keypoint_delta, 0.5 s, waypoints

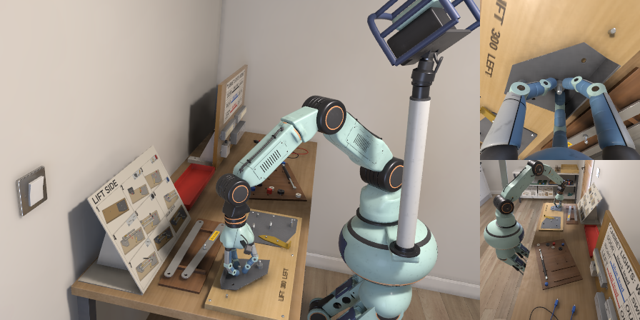R 66 744 997, 16 99 -3, -97 16 17, 12, tips 0 -15 145, 11 6 146, -13 7 145. Base. Camera 784, 3 38 93, 100 -9 0

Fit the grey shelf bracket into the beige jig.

R514490496459507508482499505t500513494i483490490m517491490 B500500500
